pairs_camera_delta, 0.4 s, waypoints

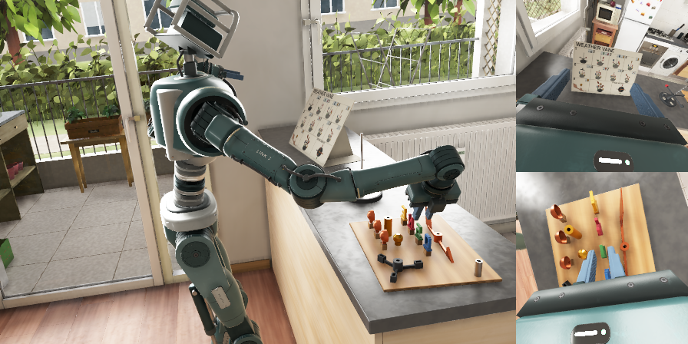R 419 108 1127, 5 61 79, 100 -9 1, 22. L -82 -413 1902, 97 14 22, 16 32 -93, 110. Base. Camera 612, -9 -94 -33

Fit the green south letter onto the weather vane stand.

R: position x=+2 y=+41 z=+26 | L: position x=+0 y=+0 z=+0
